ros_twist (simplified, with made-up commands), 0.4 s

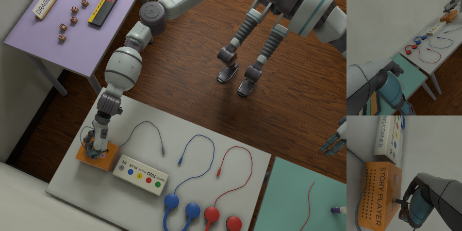R 1189 -253 864, 68 -44 -59, 57 82 4, 0, tips 25 42 133, 27 69 136, 9 56 78. L 531 554 1002, 0 0 -100, -100 0 0, 119, tips 21 13 152, 30 -130 154, 6 -130 154. Base. Camera 1168 222 2106, -26 -20 -94, -61 79 0

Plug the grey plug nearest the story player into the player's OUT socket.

right_twist: {linear: {x: -0.027, y: 0.018, z: 0.012}, angular: {x: 0.00, y: 0.00, z: 0.00}}
right_gripper: {position: 0.012}
right_thumb: {thumb_x: -0.001, thumb_y: -0.021, thumb_z: 0.001}
right_index: {index_x: -0.003, index_y: 0.029, index_z: 0.000}
right_middle: {middle_x: 0.000, middle_y: -0.004, middle_z: 0.015}
left_twist: {linear: {x: 0.000, y: 0.000, z: 0.000}, angular: {x: 0.00, y: 0.00, z: 0.00}}
left_gripper: {position: 0.119}
left_thumb: {thumb_x: 0.000, thumb_y: 0.000, thumb_z: 0.000}
left_index: {index_x: 0.000, index_y: 0.000, index_z: 0.000}
left_middle: {middle_x: 0.000, middle_y: 0.000, middle_z: 0.000}
cmd_vel: {linear: {x: 0.000, y: 0.000}, angular: {z: 0.000}}
